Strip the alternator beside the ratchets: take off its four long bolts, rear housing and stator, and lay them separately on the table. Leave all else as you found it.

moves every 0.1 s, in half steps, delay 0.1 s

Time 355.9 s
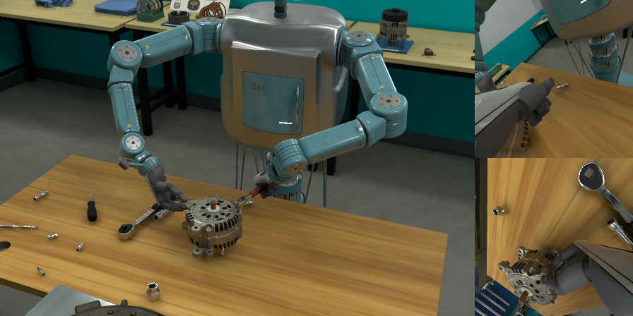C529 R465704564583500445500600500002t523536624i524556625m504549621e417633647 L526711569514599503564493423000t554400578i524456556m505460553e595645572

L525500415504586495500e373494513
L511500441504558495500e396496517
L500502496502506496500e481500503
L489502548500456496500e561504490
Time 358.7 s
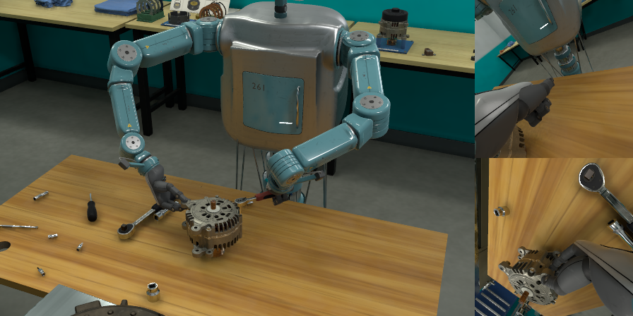C529 R465704564583500445499600500002t522536624i521556625m504549622e417633647 L529710562515599499542493409000t554400578i524457556m505460553e588645572

L422506572503398499500e538504504
L417508553502406501500e507498499
L418508536502414501500e482494496
L426510519500424500500e467490496
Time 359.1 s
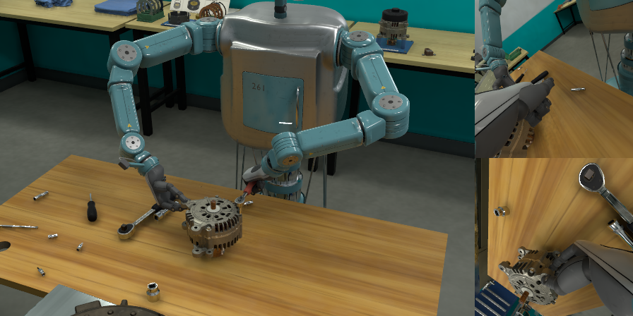C529 R465704564583500445499600500002t522536624i521556625m504549622e417633647 L514710578511599509592493460000t554400578i524457556m505460553e598645572

L439510510500440500500e462494496
L488508501501488498500
L542508495503538499500
L575506483502570496500
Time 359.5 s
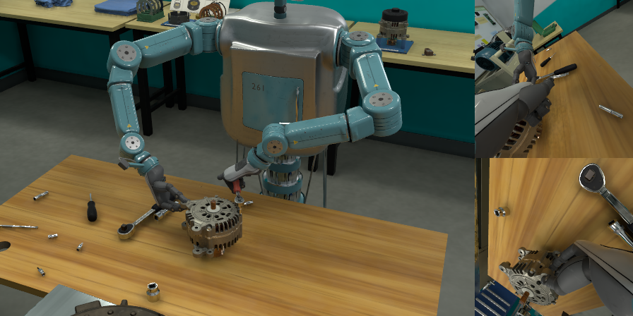C529 R465704564583500445499600499002t522536624i521556625m504549622e417633647 L502710581506599512600494497000t554400578i524457556m505460553e593643572

L583506472502582496500e522530510
L586506455503592497500e503528508
L588506436503602497500e471512500
L577506421503606497500e436498495
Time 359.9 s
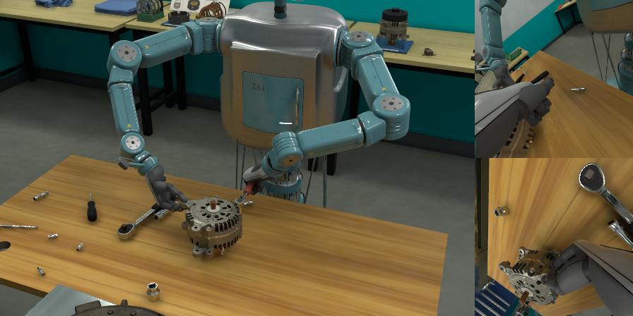C529 R465704564583500445499600500002t522536624i521556625m504549622e417633647 L518710575512599507584493446000t554400578i524457556m505460553e598647573

L559506408504606495500e401490497
L541504409504596495500e378484502
L522504418502582495500e371486514
L507504464502538496500
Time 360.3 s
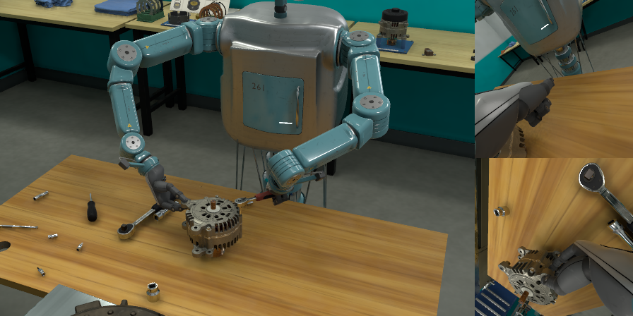C529 R465704564583500445499600500002t522536624i521556625m504549622e417633647 L531710557514599498527494404000t554400578i524457556m505460553e582645572

L497502521500484496500
L487506564499440497500
L470506587499414497500
L448504591501400498500
